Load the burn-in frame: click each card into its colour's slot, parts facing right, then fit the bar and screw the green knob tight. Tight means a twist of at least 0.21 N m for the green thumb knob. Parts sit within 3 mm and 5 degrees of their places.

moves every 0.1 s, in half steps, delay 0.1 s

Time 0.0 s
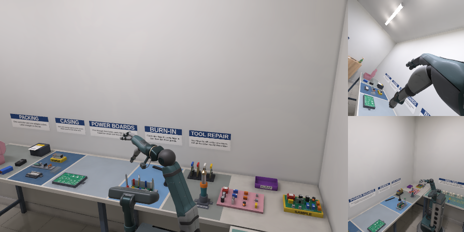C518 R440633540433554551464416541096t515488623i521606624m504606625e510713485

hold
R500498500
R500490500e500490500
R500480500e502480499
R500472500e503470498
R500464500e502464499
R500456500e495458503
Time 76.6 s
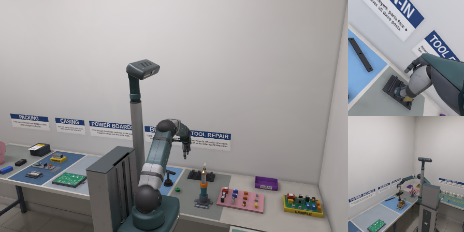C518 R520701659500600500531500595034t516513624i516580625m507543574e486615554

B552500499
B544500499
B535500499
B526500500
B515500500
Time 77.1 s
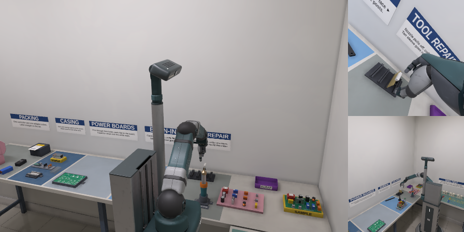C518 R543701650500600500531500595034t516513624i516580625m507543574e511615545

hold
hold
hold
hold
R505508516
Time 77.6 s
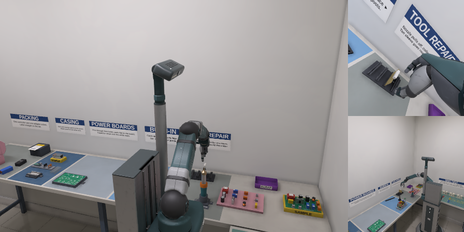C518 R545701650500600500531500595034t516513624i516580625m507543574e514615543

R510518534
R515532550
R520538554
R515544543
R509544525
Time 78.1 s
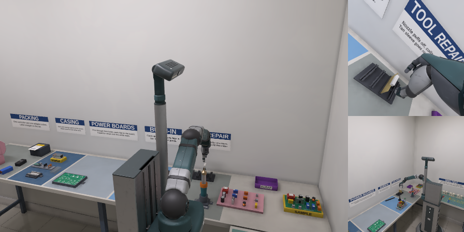C518 R549708660500600499531501595034t516513624i516580625m507543574e517627551

R503532512
R500520504
R500510500
hold
hold
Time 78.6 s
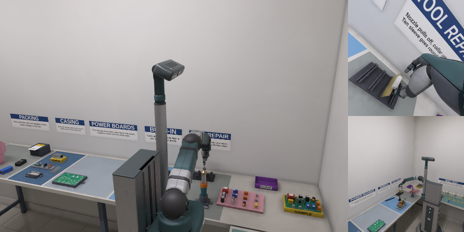C518 R550714662500600500531500595034t516513624i516580625m507543574e518634554

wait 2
R500502500
R497506499
R497508499
R497510499
R497510499
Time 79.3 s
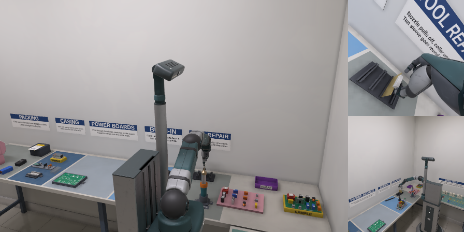C518 R549716662500600500531500595034t516513624i516580625m507543574e518635554

R497510499
R499508498
R500508500
R500508500
R500508500
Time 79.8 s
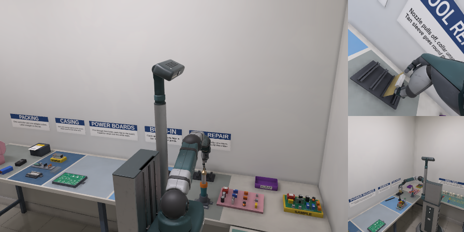C518 R549718662500600500531500595034t516513624i516580625m507543574e518636555

R500508500
R500508500
R499506498
hold
R500500500
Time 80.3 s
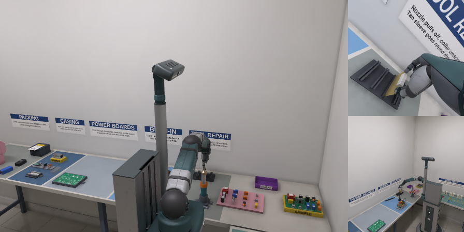C518 R549720662500600500531500595034t516513624i516580625m507543574e518637555

hold
hold
Rt500505500i500495500
hold
Ri500495500
Rt499504500i499495500
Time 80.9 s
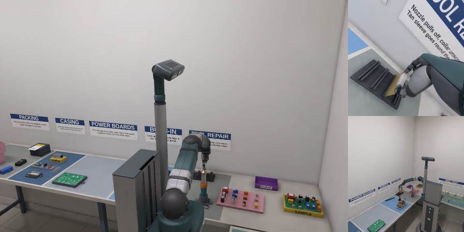C518 R549720662500600500531500595029t516516624i516577625m507543574e518637555

Rt499504500i499495500
Ri500495500
Rt500504500i500495500
Rt501505499i501494499
Rt501513498i501488497m500500497
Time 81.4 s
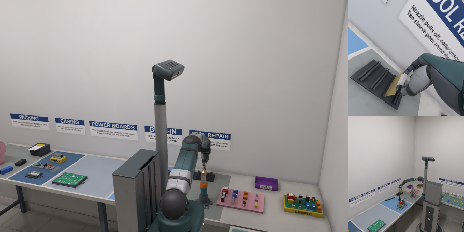C518 R549720662500600500531500595022t515520624i515571626m507543574e518637555

Rt502518496i503482495
R499488498m500500497
R499468498t501519495i502482495m500500497
R500446500m500500497
R500428500t501519496m500500497
R500412500
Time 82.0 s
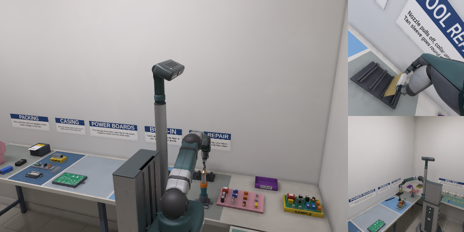C518 R549716662500600500531500595021t515521624i515570625m507543569e518634554

R501400497m500500497
R501400483
R505408459499500498500m500500497
R507430436
R510460418499502498500
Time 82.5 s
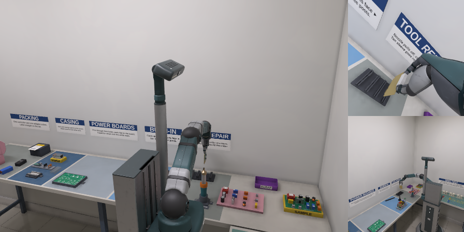C518 R549690659501600500531500595021t515521624i514570625m507543565e516621547

R511486417499502498500m500501499
R509496428499502498500
R506500446
R505500466
R504500483
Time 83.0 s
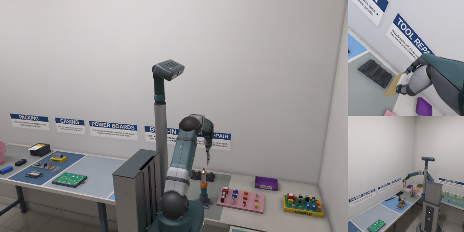C518 R551685640503600500533499594021t515521624i514570625m507544563e514605533

R503500493498500501500
hold
hold
R500498500500500500500
hold
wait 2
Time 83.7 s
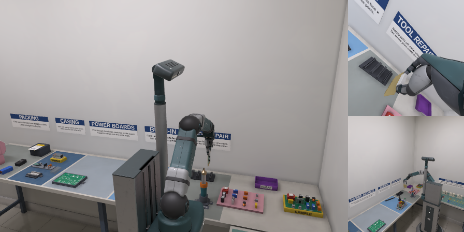C518 R552685637503600499533500594021t515521624i514570625m507544563e514604532

R500498500
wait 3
B497500500
B490500500
B479500500
B467500500
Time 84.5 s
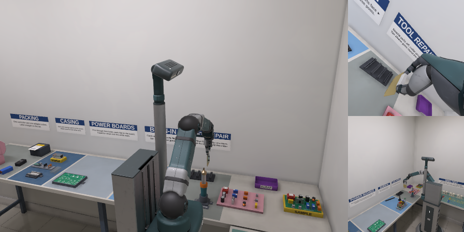C518 R550685638502600499533500594021t515521624i514570625m507544563e512604532

B456500500
B448500500
B441500499
B436500499
Rt500519496m500501499 B433500499
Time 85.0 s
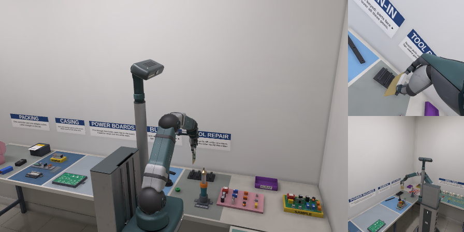C518 R526685648502600499533500594021t515521624i514570625m507544563e490604541

B432500500
B433500500
B436500500
B442500500
B449500500
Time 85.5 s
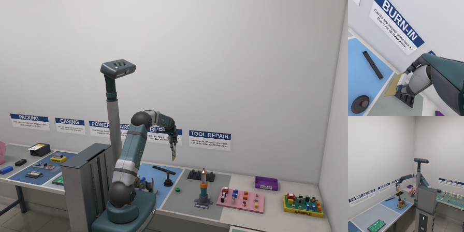C518 R493685660503600499533500594022t514521624i514570625m507545562e457604553

B457500500
B467500499
B478500500
B490500500
hold
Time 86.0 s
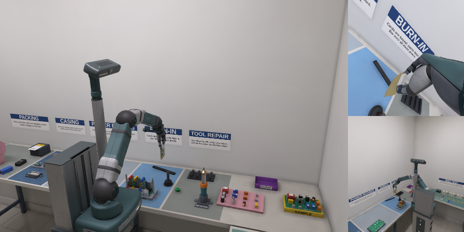C518 R476685667503600499533500594022t514521624i514570625m507545562e438604561

hold
R493500478 B500500500
R481500455
R472498430
R467500414
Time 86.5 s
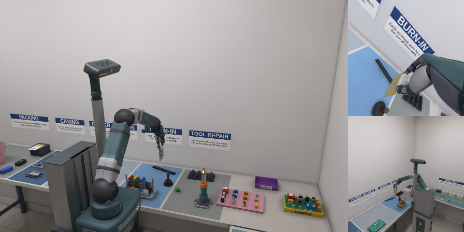C518 R473685661503600499533500594022t514521624i514570625m507545562e436601557

R463502408
R462502406498500501500
R462502406
R463502405
R463500405
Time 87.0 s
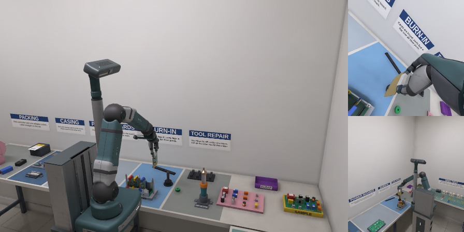C518 R464686636503600499534500594022t514521624i514570625m507545562e429590539

R464504407497500502500
R467522419
R474542436
R485554462
R494556487
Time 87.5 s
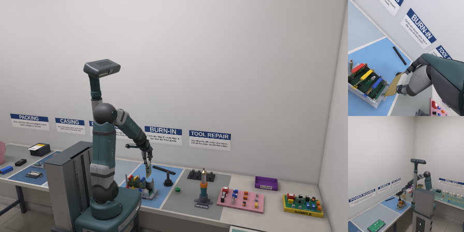C518 R455692615502600498534501594022t514521624i514570625m507545562e422585523

R500544500
R501528502
hold
hold
R500500500
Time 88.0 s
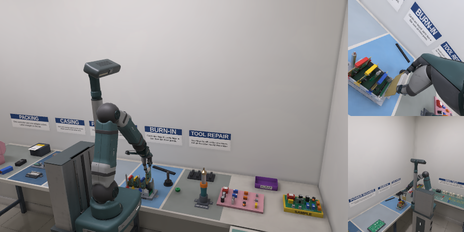C518 R455700615502600498534501594022t514521624i514570625m507545562e424586528

hold
Rt502519496
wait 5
R499514498501502502500
R498530497501504502500
R498538497
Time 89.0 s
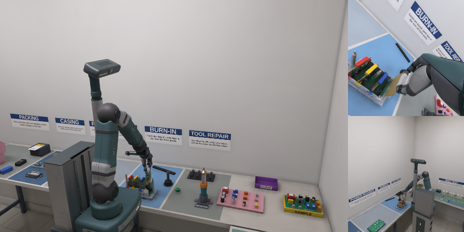C518 R455702614501600498535501594022t514521624i514570625m507545562e425586529

R499536498
R499526498
R500516500500500500500
R500508500
hold
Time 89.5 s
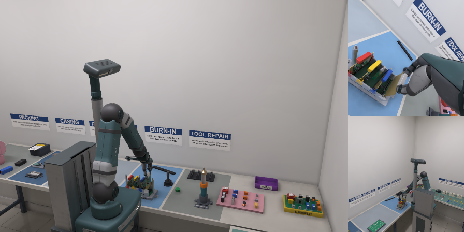C518 R455709614501600498535501594022t514521624i514570625m507545562e427588535

hold
R500522500
R500540500
R500546500
R499542498
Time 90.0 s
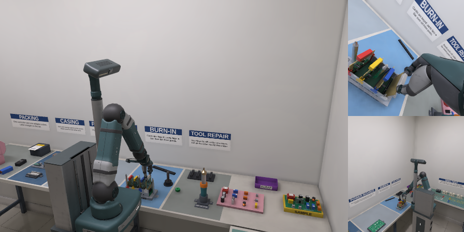C518 R455714614501600498535501594022t514521624i514570625m507545562e428589538

R499534498
R499528498
R499522498
R499516498
R499510498
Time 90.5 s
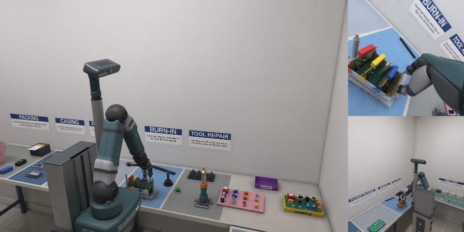C518 R455718614501600499535501594022t514520624i514569625m507545562e430591543

R499502498
hold
R499502498
hold
hold
R500500500
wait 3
Rt502516497i503485497
Rt501507499i501494499
Rt500499500i500501500
Rt500497500i500503500
Rt500495500i500504500
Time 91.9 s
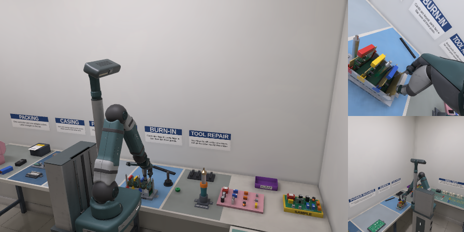C518 R455718614501600498535501594023t515520624i515571625m507545562e430591542

Rt500493500i500509500m500499504
Rt500495500i500507500m500498507
Ri500506500m500498508
Rm500500507
Rt501500500m500500505
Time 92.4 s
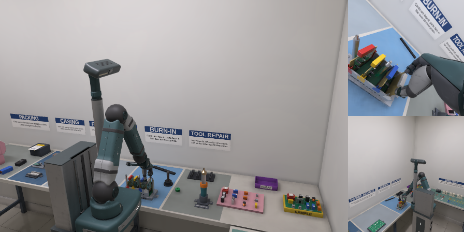C518 R455718614501600498535501594033t514513624i515579625m507543567e430591543

R500498500i501500500
R500482500i500499500
R500460500
R505442518502506503500
R513436546504510507500
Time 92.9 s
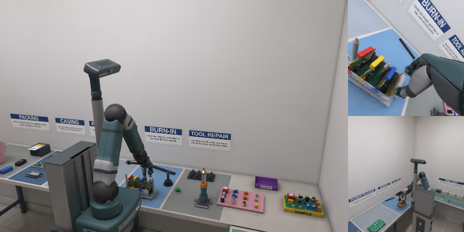C518 R455714615501600498535501594034t515513624i515580625m507543574e429590539

R520452577508516512500
R526474597510520512500
R528488608511522514500
R529492609512522516500
R529492609512524516500
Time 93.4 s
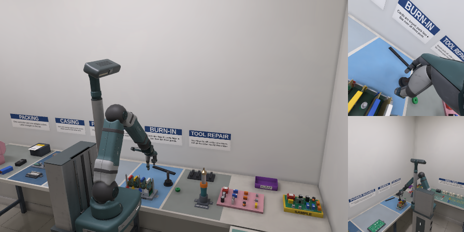C518 R460704635491599506549499587034t515513624i515580625m507543574e430592545

R531492608512522516500
R530494607514522515500
R529494602514522515500
R525494588511518514500
R521496570509514511500
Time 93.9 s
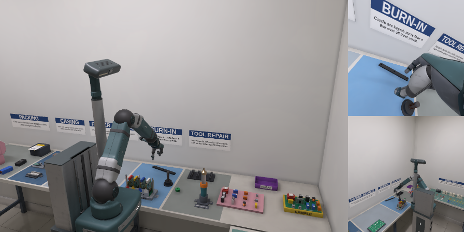C518 R467702664479596519565499576034t515513624i515580625m507543574e436604561

R514498548507510507500
R509498530505506504500
R505498516
R503498505503502501500
hold
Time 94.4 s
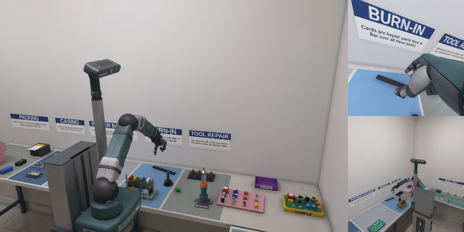C518 R470701676475594525571500570034t515513624i515580625m507543574e438610568

hold
R499500498
hold
hold
R499502498
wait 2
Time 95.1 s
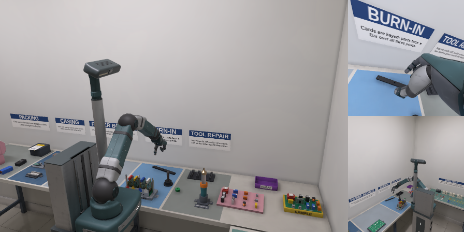C518 R470701676475593526572500570034t515513624i515580625m507543574e438610568

hold
B503500502
B513500511
B529501523
R502500499 B544501535
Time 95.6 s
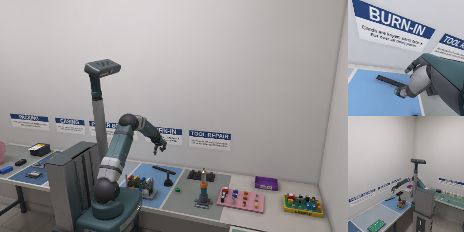C518 R470701676475593525570500571034t515513624i515580625m507543574e440610567

B551502540
B550502541
B543501534
B529501521
B512500510
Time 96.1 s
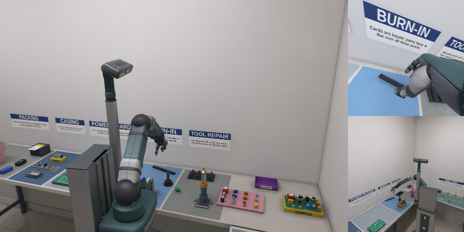C518 R471701676471593522560500580034t515513624i515580625m507543574e455610565

R497498499
hold
hold
hold
hold
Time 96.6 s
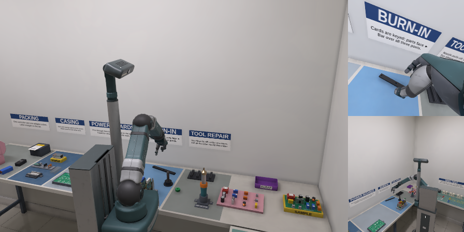C518 R471701676471593522560500580034t515513624i515580625m507543574e457610564

R499502503
R506514513
R512530526
R515548543
R519562552500502500500
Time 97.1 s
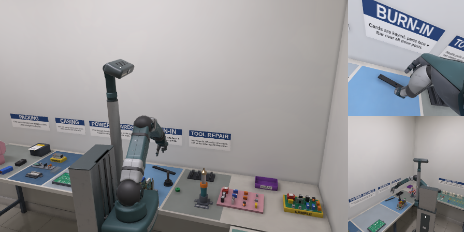C518 R472705680471593521560500580034t515513624i515580625m507543574e458613567

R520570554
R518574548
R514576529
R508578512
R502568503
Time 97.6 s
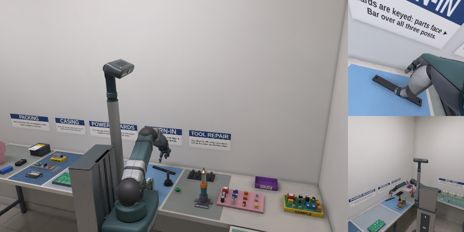C518 R477725692471594521560501580034t515513624i515580625m507543574e461632579

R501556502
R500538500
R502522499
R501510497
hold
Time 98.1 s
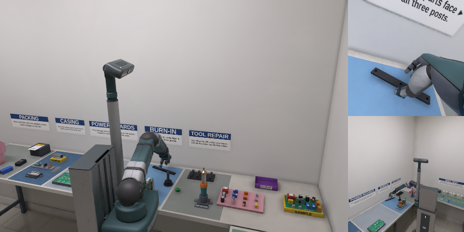C518 R477736692471593521560500580034t515513624i515580625m507543574e462641582

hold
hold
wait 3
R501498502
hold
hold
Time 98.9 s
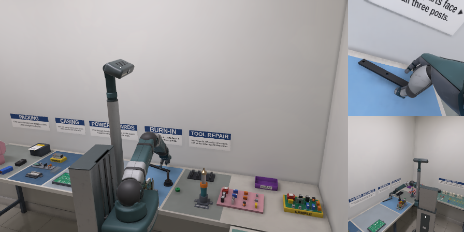C518 R477736692471593522560500580034t515513624i515580625m507543574e462641582

hold
R484488512502500503500t500502500i500498500
R471480528503502505500t500508499i501492499m500500499
R461492536503500505500t500503500i500497500m500500501
R460510537503498505500t500509499i501491499m500500499
